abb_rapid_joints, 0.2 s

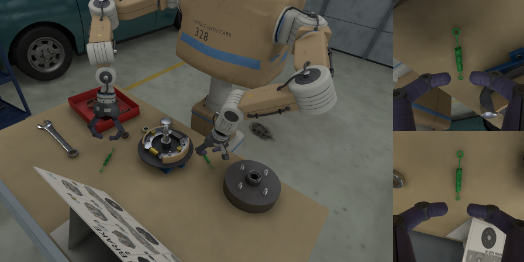R joints 82 21 -103 75 -54 -12 23, 511 -157 90, 30 17 -94, -49 87 0, 23, tips 0 -22 129, 0 18 130. L joints 85 29 -122 109 -44 -1 -46, 274 146 56, -18 -29 -94, 86 -51 0, 23, tips 0 22 129, 0 -17 130. Torso joints 578. Base. Camera 876 476 744, -63 -42 -65, -61 79 8
T_ROB_R: MoveAbsJ [81.6,20.8,-103.1,75.2,-53.6,-12.2,22.7], vmax, fine, tool0;
T_ROB_R: g_MoveTo 23.3;
T_ROB_R: Set_thumb [0.0,-21.7,129.5];
T_ROB_R: Set_index [0.0,18.2,129.8];
T_ROB_L: MoveAbsJ [85.5,28.6,-122.4,108.6,-43.6,-0.6,-45.7], vmax, fine, tool0;
T_ROB_L: g_MoveTo 22.9;
T_ROB_L: Set_thumb [0.0,22.0,129.3];
T_ROB_L: Set_index [0.0,-17.5,130.0];
Set_torso [578.5];
Set_base [0.0,0.0,0.0];

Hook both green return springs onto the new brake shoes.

T_ROB_R: MoveAbsJ [79.9,20.3,-103.7,73.5,-51.7,-12.7,21.4], vmax, fine, tool0;
T_ROB_R: g_MoveTo 20.6;
T_ROB_R: Set_thumb [0.0,-20.2,130.2];
T_ROB_R: Set_index [0.0,17.6,130.4];
T_ROB_L: MoveAbsJ [83.6,28.1,-122.9,106.7,-42.5,-1.3,-47.1], vmax, fine, tool0;
T_ROB_L: g_MoveTo 22.8;
T_ROB_L: Set_thumb [0.0,21.5,129.7];
T_ROB_L: Set_index [0.0,-18.8,130.4];
Set_base [0.0,-0.1,0.0];
